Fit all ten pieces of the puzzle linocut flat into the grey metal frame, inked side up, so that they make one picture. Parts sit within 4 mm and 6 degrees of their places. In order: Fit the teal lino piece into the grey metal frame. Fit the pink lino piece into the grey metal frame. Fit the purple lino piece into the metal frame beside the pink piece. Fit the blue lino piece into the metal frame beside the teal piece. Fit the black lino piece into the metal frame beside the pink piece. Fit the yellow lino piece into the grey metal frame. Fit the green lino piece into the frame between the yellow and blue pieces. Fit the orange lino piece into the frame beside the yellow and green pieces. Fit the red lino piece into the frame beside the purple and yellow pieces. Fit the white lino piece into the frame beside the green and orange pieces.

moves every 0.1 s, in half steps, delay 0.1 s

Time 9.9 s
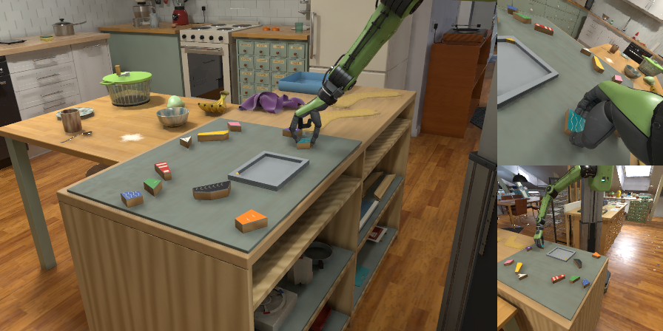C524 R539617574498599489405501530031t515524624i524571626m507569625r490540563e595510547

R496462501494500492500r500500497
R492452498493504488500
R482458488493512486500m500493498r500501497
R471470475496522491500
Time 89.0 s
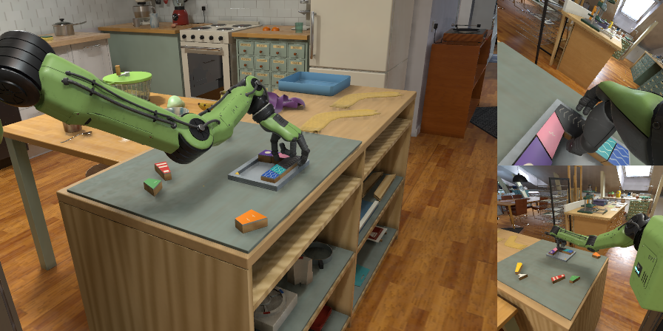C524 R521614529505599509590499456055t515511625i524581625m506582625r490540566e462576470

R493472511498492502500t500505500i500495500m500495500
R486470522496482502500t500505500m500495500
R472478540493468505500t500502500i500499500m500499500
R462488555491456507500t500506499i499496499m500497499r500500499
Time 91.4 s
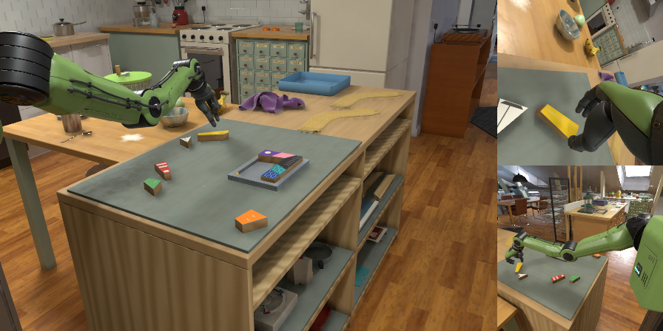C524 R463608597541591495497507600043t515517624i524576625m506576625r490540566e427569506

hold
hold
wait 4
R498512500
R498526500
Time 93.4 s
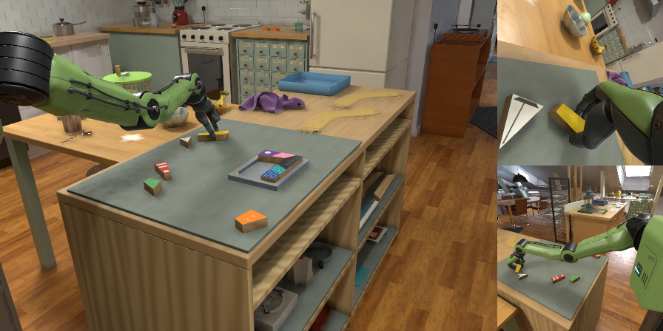C524 R462618597540592495497506600029t515523624i524566626m506569625r490540566e426571506

R500498500t501517496i499495498m500493498
R500490500t501514497i499494498r500500497e500492500
R500476500t501514497i499492498m500492498r500500497e500478500
R500462500r500500497e500464500
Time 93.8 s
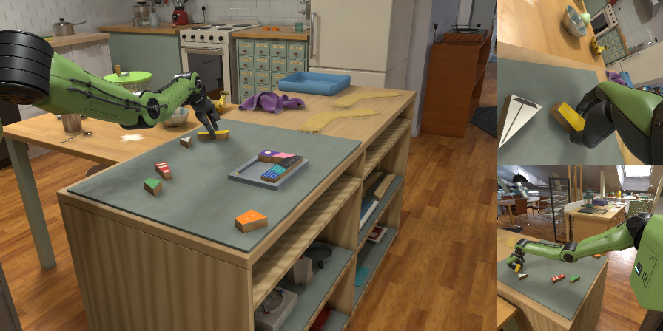C524 R463616598540592495497506600026t515526624i524566625m506568625r490540562e426569506

R500450498r500500497e500458500
R500444500e500456500
R500452500r500501497e500458500
R500458500e500460500
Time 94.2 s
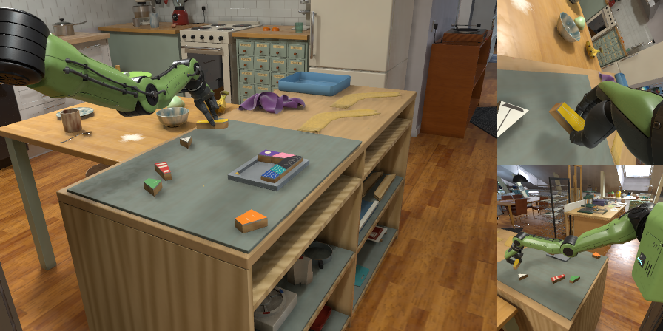C524 R463605598540592496497506600026t515525624i524565625m506568625r490541559e426559506

R500462498e500460500
R498460500t501515496i499493498r500501499e500458500
R498458500e500458500
R498460500e500458500
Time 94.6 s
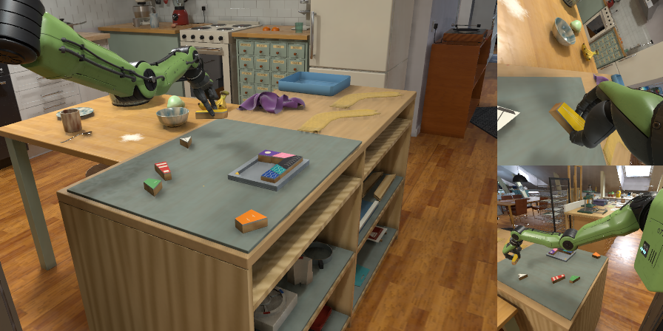C524 R462596598540592495497506600026t515525624i524566625m506568625r490542557e426550506

R500472500r500501499e500460500
R500488500e500476500
hold
hold
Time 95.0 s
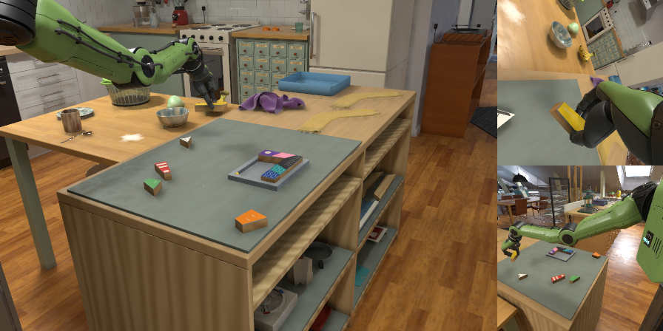C524 R462593597540592495497506600026t515526624i524566625m506568625r490543556e426545506

R500498500
hold
R500498498
R507500491498506502500
R516504480497514506500
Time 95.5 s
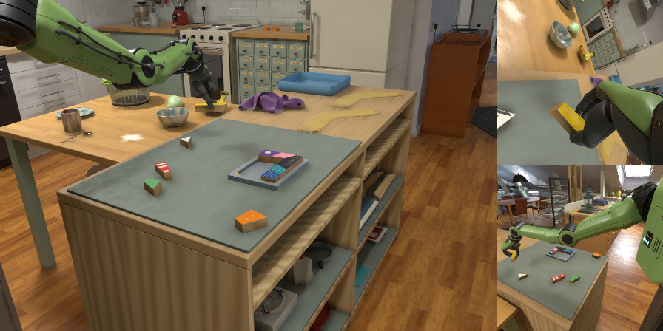C524 R462593597539592495497506600026t515526624i524566625m506568625r490543556e427545505

R532510462493528513500
R544514444490540517500
R552516429488550520500
R553516423488556520500
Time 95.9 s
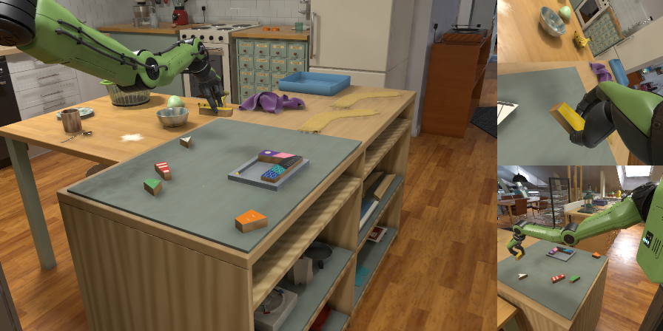C524 R469596587527595482520513597026t515526624i524566625m506568625r490543556e432547502

R557516419488558518500
R555514417488560516500
R552514415487560512500
R552514413489560509500
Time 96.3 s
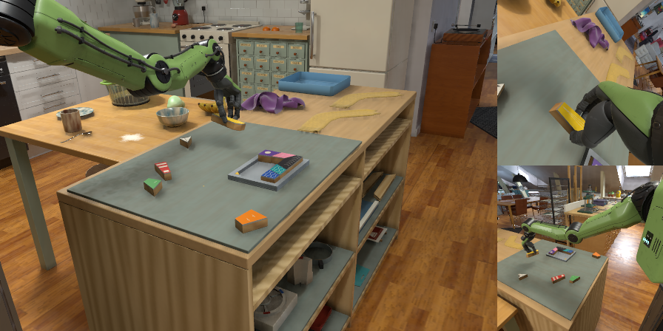C524 R480599569503594467557525578026t515526624i524566625m506568625r490543556e440548497

R550514409489562505500
R548510412488562503500
R548512410488560499500
R546512410488560497500
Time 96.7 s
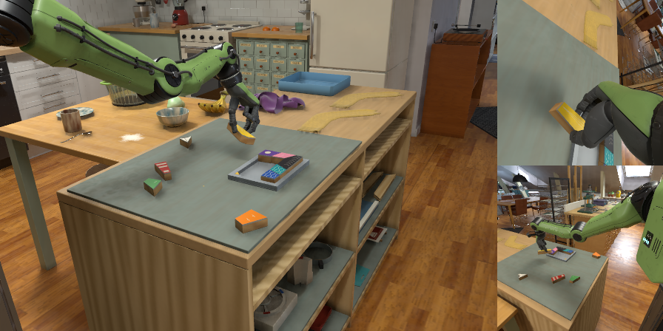C524 R490602550482591463585533542026t515526624i524566625m506568625r490543556e447550490

R543510408487560495500
R541508408487560491500
R537506409487560490500
R537506407486560488500t501514497m499492497
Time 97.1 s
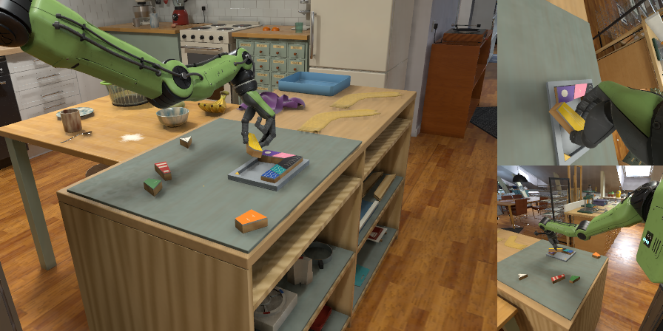C524 R499604531470589466595531497026t515526624i524566625m506568625r490543556e453550483

R535506405486558484500
R533506407486556482500
R530502414485552480500
R525500422486548482500
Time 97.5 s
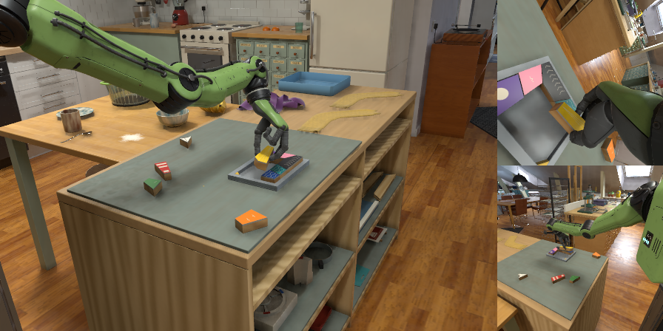C524 R507606511467590471587516454026t515525624i523565625m505568625r490543556e458551476

R517500440488536485500
R511498460493522489500
R504498481495510495500
hold
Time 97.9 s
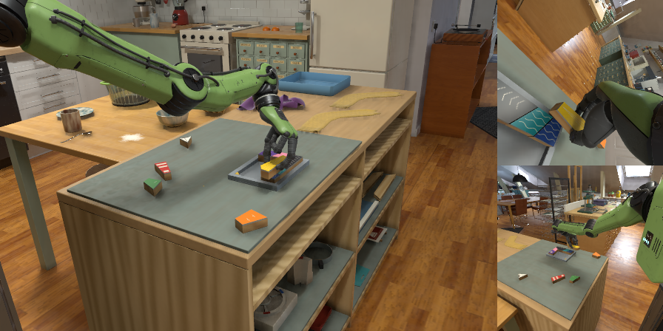C524 R511606500470591472574504433026t515525625i523565625m505568625r490543556e460550473

hold
hold
hold
B500500504
B500500517
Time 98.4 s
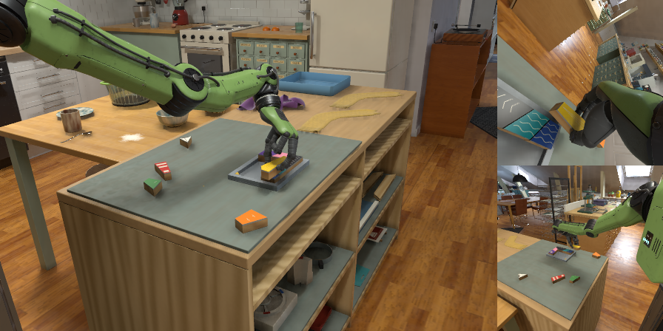C524 R510606500470591471575504433026t515525625i523565625m505568625r490543556e460550473

B500500536
R496500502 B500500549
R494500504 B500500552
B500500544
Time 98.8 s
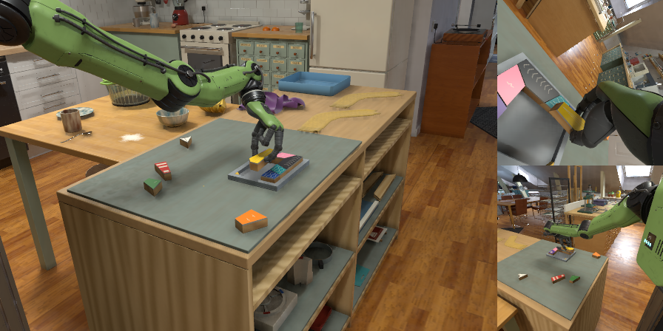C524 R498606520474591468582504444026t515525625i523565625m505568625r490543556e452551486

R500498498t500514496i500494498 B500500529
R504498496
hold
R502500498
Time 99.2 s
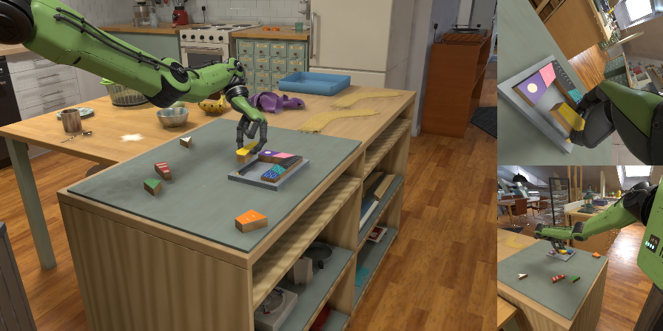C524 R493606527475591466585504448026t515525624i524565625m505568625r490543556e449551491

hold
hold
R500508498500498500500
R502518496500496500500
